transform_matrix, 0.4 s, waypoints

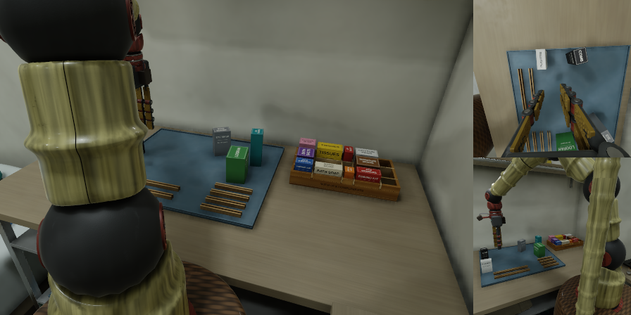R 596 187 156, 0 -1 -100, 97 -22 0, 37. Base. Camera -209 -159 515, 87 7 -49, 9 -100 1
matrix: 0.223 0.975 0.002 0.596 0.975 -0.223 -0.012 0.187 -0.011 0.005 -1.000 0.156; gripper: 0.037
base: 0.000 0.000 0.000

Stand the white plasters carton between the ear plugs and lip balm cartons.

matrix: 0.223 0.975 0.001 0.586 0.975 -0.223 -0.002 0.268 -0.002 0.002 -1.000 0.132
